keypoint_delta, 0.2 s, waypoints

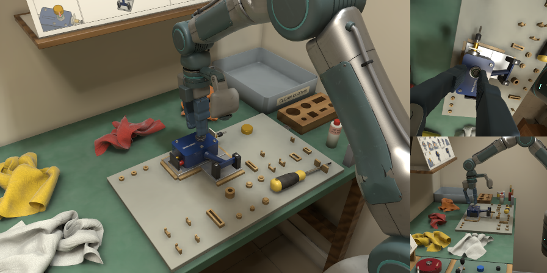R -8 586 801, 7 99 -10, 57 -13 -81, 26. Base. Camera 695, 0 60 80, 100 0 0

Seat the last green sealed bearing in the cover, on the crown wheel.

R502498497488498519488506519 B500500500
